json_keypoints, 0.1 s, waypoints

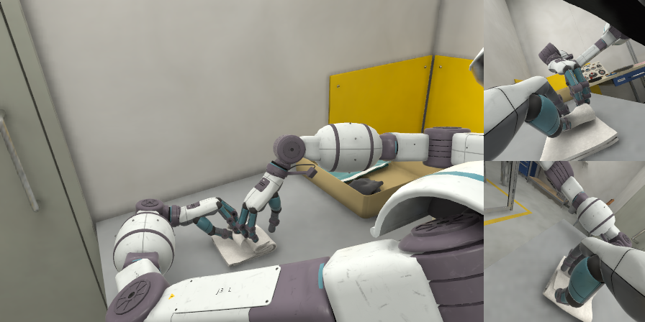R 664 167 70, -1 3 -100, -12 99 3, 43, tips 22 26 153, 30 89 155, 6 91 155. L 729 231 55, -31 -61 -73, 1 76 -65, 0, tips 22 -44 153, 31 -64 155, 8 -62 155. Base. Camera -85 524 704, 83 -35 -44, -42 -90 -8
{"right": {"points": [665.9, 162.6, 190.1, 668.2, 135.1, 69.1, 660.4, 197.9, 71.3], "thumb": [21.5, 26.2, 153.1], "index": [30.1, 89.3, 155.0], "middle": [5.6, 90.5, 154.5]}, "left": {"points": [765.4, 304.9, 142.2, 728.9, 239.0, 48.3, 728.7, 223.7, 61.2], "thumb": [22.1, -44.4, 153.4], "index": [31.1, -63.7, 155.0], "middle": [7.6, -62.1, 154.9]}, "base": [0.0, 0.0, 0.000]}

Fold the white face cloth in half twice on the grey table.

{"right": {"points": [666.0, 166.3, 175.2, 669.2, 137.9, 55.0, 661.7, 195.9, 55.4], "thumb": [21.5, 32.2, 152.1], "index": [30.1, 84.3, 154.0], "middle": [5.6, 88.5, 153.5]}, "left": {"points": [765.4, 304.9, 142.3, 729.5, 239.2, 48.0, 729.4, 223.9, 60.8], "thumb": [25.4, -79.5, 138.4], "index": [28.1, -40.2, 143.8], "middle": [7.1, -49.8, 148.1]}, "base": [-0.1, -0.2, -0.001]}
